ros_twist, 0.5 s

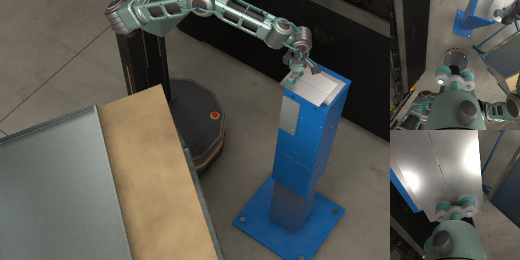R 675 -55 1122, 1 1 -100, -3 -100 -1, 0. L 459 128 1422, 0 0 -100, 0 -100 0, 40. Camera 1238 -1261 2709, -37 43 -82, 79 61 -3

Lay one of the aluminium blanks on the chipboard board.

right_twist: {linear: {x: -0.054, y: -0.225, z: 0.015}, angular: {x: 0.06, y: -0.02, z: -0.21}}
right_gripper: {position: 0.000}
left_twist: {linear: {x: 0.000, y: 0.000, z: 0.000}, angular: {x: 0.00, y: 0.00, z: 0.00}}
left_gripper: {position: 0.040}
